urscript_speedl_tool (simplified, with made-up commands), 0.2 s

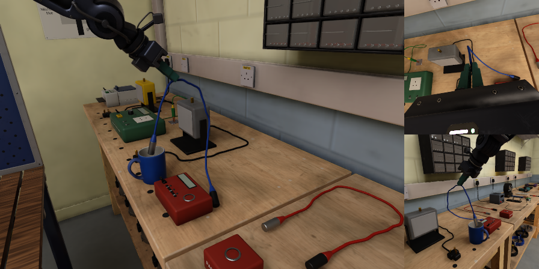R -88 113 740, 59 70 41, 57 0 -82, 5. Camera 1298, -2 37 93, 100 5 0

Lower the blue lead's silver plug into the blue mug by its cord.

speedl(in_tool([-0.086, 0.017, 0.083, 0.00, 0.00, 0.00]), a=5)
rq_move(255)
